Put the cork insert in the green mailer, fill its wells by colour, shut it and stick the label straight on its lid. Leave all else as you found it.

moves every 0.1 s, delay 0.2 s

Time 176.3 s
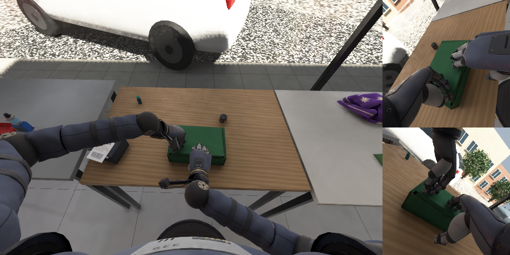C554 R502658321503594534510466594081t515499625i521595625m504596625r488595622l473595607e569633245 L482653333495598483430484431008t515464625i521442625m504442625r488441622l473439609e393589298 E500554

hold
Lm499482507
hold
hold
hold
hold
Li502482504
Lm500481507
hold
hold
hold
hold
Lm499482507
hold
Li501483503
hold
Lm499482506
hold
hold
hold
hold
hold
Rm501475501
hold
hold
Rm502475501
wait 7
Rm502476502
hold
hold
hold
Li502482503
hold
hold
hold
hold
Li501482503
hold
hold
hold
hold
Rm502475501
hold
hold
hold
hold
hold
hold
Li502483504
hold
Rm502476502
Lm500481507
hold
hold
Lm499482507
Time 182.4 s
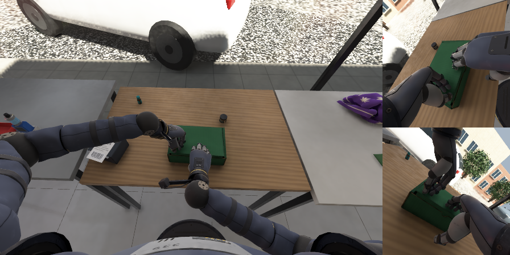C554 R502658321503594534510466594081t515499625i521595625m504595625r488595622l473595607e569633245 L482653333495598482430484431008t515464625i521442626m504441625r488441622l473439609e393589298 E500554

hold
hold
Li501483503
hold
hold
hold
hold
hold
Rm502475501 Lm499482506
hold
hold
hold
hold
hold
Li501482503
Lm499481506
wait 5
Rm503476502 Lm500482507
hold
hold
hold
hold
Rm502476502
hold
hold
hold
hold
Li502483504
Rm501475502
hold
Rm501475501 Lm499482506
hold
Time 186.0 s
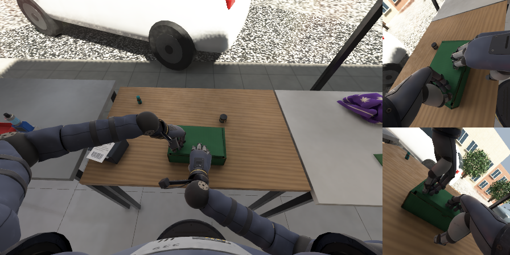C554 R502658321503594534510466594081t515499625i521595625m505596625r488595622l473595607e569633245 L482653333495598483430484431008t515464625i521442626m504442625r488441622l473439609e393589298 E500554

Li501483502
hold
hold
Li501483503
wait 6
Lm499481507
hold
Li501482504
hold
hold
hold
Li502482503
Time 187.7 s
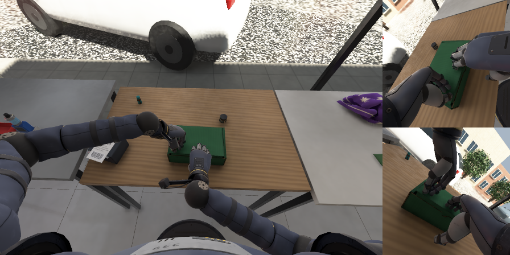C554 R502658321503594534510466594081t515499625i521595625m504595625r488595622l473595607e569633245 L482653333495598482430484431008t515464625i521442626m504441625r488441622l473439609e393589298 E500554

Rm502476502
hold
hold
hold
hold
Lm500482506
hold
hold
Rm503475501
Lm499482506
hold
Li501482503
hold
hold
hold
Li501482503
Rm501476502
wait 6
Rm502475501
hold
Li502483503
hold
hold
hold
hold
hold
Li501483504
hold
Rm502476502
hold
Lm499482507
hold
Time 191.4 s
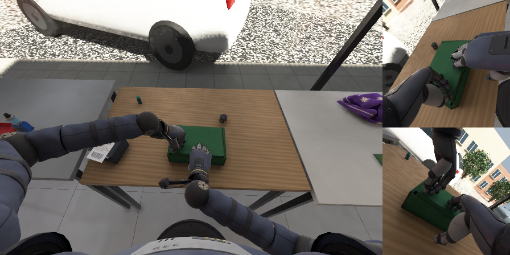C554 R502658321503594534510466594081t515499625i521595625m504596625r488595622l473595607e569633245 L482653333495598482430484431008t515464625i521442625m504441625r488441622l473439609e393589298 E500554

hold
hold
hold
hold
hold
Lm500482507
Rm502475501
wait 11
Lm499482507
hold
Rm502476502
Lm499482506
hold
hold
hold
hold
hold
hold
hold
hold
hold
Rm502475501
Li502483503
hold
hold
hold
hold
hold
hold
hold
hold
hold
hold
Rm501476502
hold
Lm500481507
hold
hold
Lm499481507
hold
Li501482504
hold
Rm502475502
Rm503475501
Li501482502m499482506
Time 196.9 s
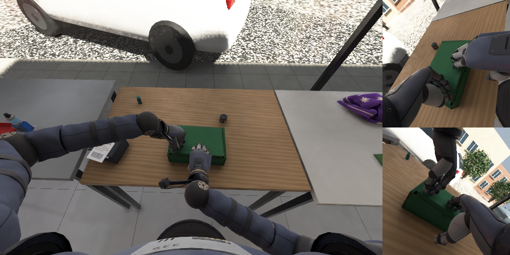C554 R501658321503594534510466594081t515499625i521595625m503596625r488595622l473595607e569633246 L482653333495598483430484431008t515464625i521442626m504441626r488441622l473439609e393589298 E500554

hold
Rm502475501
Li501483503
hold
L495526498
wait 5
Lm500481507
hold
Rm501476502
Li501482504
hold
hold
Lm499481507
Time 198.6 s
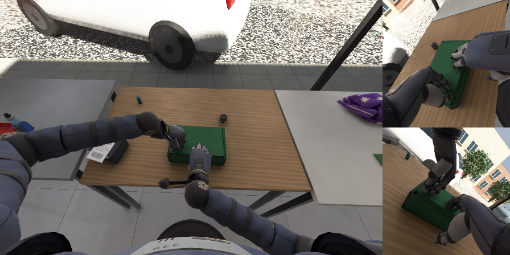C554 R501658321503594534510466594081t515499625i521595625m504596625r488595622l473595607e569633246 L482653333495598483430484431008t515464625i521442625m504442625r488441622l473439609e393589298 E500554

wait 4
Rm502475501
hold
hold
Li502482503
hold
Lm500481507
hold
hold
hold
Lm499480507
hold
hold
Rm503475502
hold
Li501482504
Rm502475501
hold
Li501481503
hold
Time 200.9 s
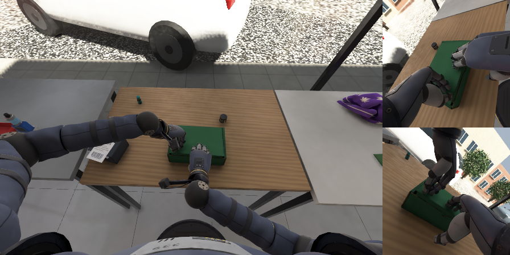C554 R502658321503594534510466594081t515499625i521595625m504596625r488595622l473595607e569633246 L482653333495598483430484431008t515464625i521442626m504441626r488441622l473439609e393589298 E500554

Li501481502
Lm499481506
hold
hold
hold
Lm499480507
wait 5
Li502482504
hold
Lm500480507
Rm501476502
hold
hold
Rm501475501 Li501482504m499480507
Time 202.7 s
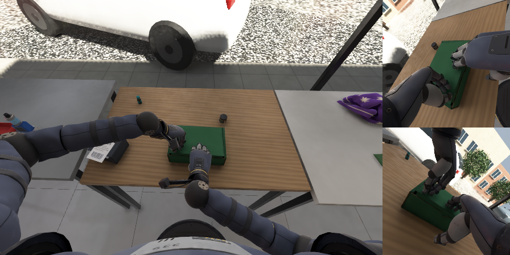C554 R502658321503594534510466594081t515499625i521595625m504596625r488595622l473595607e569633245 L482653333495598482430484431008t515464625i521442625m504441625r488441622l473439609e393589298 E500554

Rm502475501
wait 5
Lm499481506
Li502482502
hold
hold
Lm499481507
hold
hold
hold
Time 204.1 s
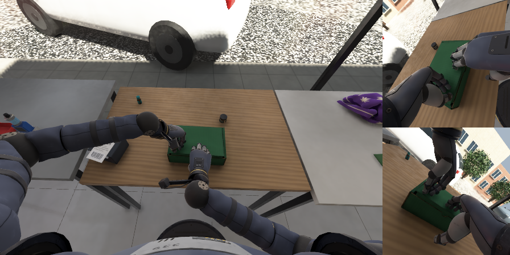C554 R501658321503594534510466594081t515499625i521595625m504595625r488595622l473595607e569633245 L482653333495598483430484431007t515464625i521442625m504442625r488441622l473439609e393589298 E500554

hold
Li501481504
hold
hold
hold
hold
hold
hold
hold
hold
hold
Li502481504
Lm500481507
hold
hold
hold
hold
Lm499482507
hold
hold
Rm502476502 Li501481503
hold
hold
hold
hold
hold
hold
Rm502475501 Lm499482506
hold
Li502480503
hold
hold
hold
hold
hold
hold
hold
Lm499481507
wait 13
Li502480503
hold
hold
hold
hold
hold
